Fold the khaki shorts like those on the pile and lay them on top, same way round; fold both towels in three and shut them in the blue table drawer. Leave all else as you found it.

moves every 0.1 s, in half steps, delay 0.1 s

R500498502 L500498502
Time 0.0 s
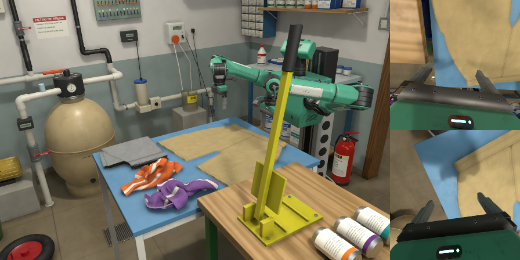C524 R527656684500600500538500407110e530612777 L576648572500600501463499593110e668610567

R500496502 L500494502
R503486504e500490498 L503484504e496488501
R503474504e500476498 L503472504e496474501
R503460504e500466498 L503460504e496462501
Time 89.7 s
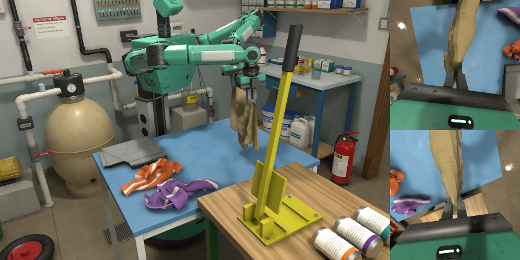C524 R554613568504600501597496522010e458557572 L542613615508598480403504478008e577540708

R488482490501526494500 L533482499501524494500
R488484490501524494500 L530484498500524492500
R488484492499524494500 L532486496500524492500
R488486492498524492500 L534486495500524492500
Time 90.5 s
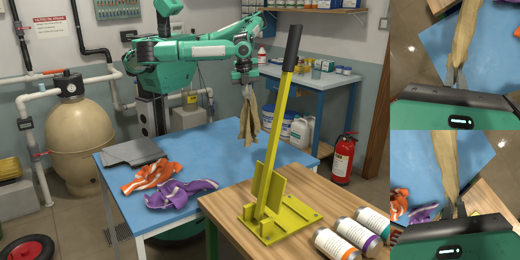C524 R549607564513599498598487485010e448553569 L557608612510597477402514514007e581543713

R489492498496524493500 L533492491498524492500e504508501
R489494498496524493500 L533494489498524492500e504510501
R490494500496524493500 L533494489498524492500
R490496500496524493500 L533494489498524490500
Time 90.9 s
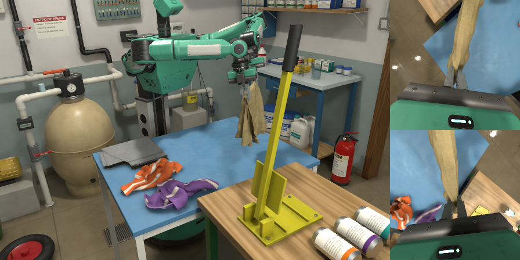C524 R548606563519598493592480466010e443551567 L564607609511596474408519534007e582545714

R492496500496526493500 L532496487496524491500
R492496502496526493500 L530498488496524491500
R493496506494524493500 L532498487496524493500
R493498506493524493500e497484505 L530496488496524493500
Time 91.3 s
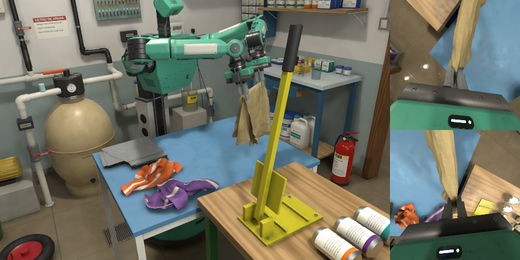C524 R547606563522597488584475452010e440550567 L570606606511595470416525547007e583547714

R493498506494524493500 L530496486494524491500
R493496507494524493500 L530498486494524491500
R491498508495524495500 L528498486494522493500
R493498507495520495500 L522498489496518493500
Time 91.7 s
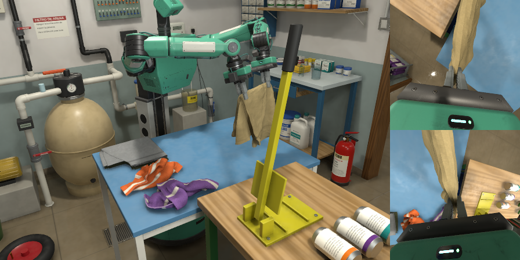C524 R545606564524595480572468438010e438546568 L577606601509593464428532562007e585552715

R493498506495512497500 L515498495497512495500
R495498503498506498500
hold
hold
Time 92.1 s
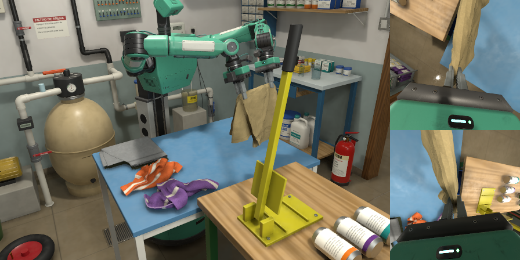C524 R545606565525594477567466434010e438545568 L579606600509592462432534566007e585553715

hold
hold
hold
hold
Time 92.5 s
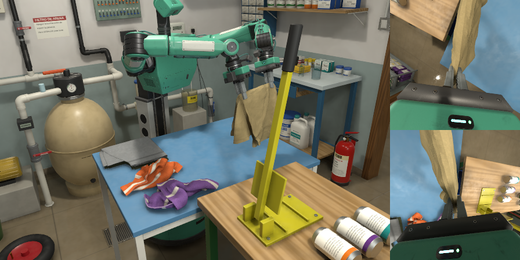C524 R545606565525594477567466434010e438545568 L579606600509592462432534566007e585553715

hold
hold
hold
hold
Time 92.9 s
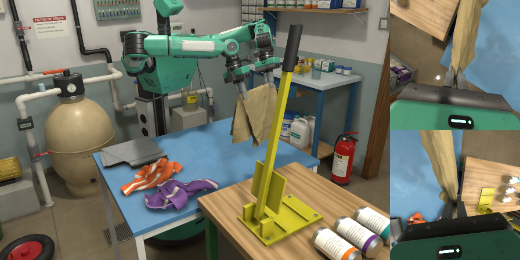C524 R545606565525594477567466434010e438545568 L579606600509592462432534566007e585553715

hold
hold
hold
hold
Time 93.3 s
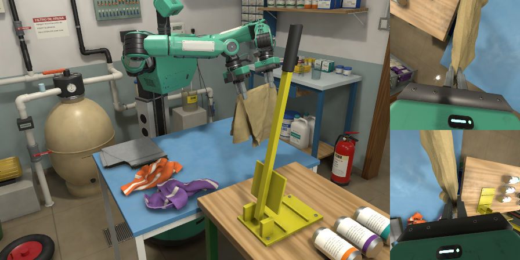C524 R545606565525594477567466434010e438545568 L579606600509592462432534566007e585553715

hold
hold
hold
hold
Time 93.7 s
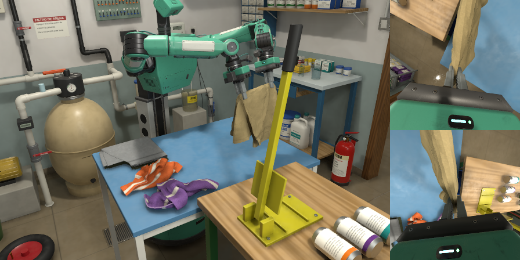C524 R545606565525594477567466434010e438545568 L579606600509592462432534566007e585553715

hold
hold
B496497498
B489491493
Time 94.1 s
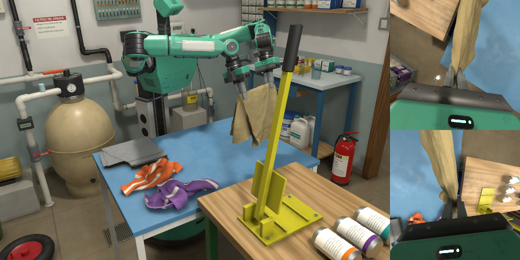C524 R545606565525594477567466434010e438545568 L579606600509592462432534566007e585553715

B480483487
L490492502 B472476482
B464471477
B458466473
